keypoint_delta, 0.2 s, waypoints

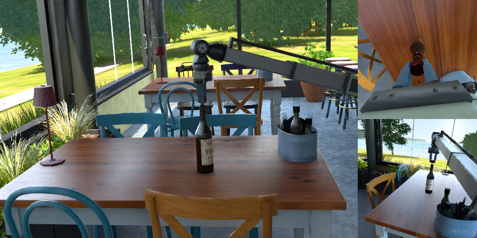R 80 345 1910, 0 100 0, 22 0 97, 31. Camera 1442, -1 22 98, 100 6 0

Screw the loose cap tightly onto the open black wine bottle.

R499505500507500531493500470
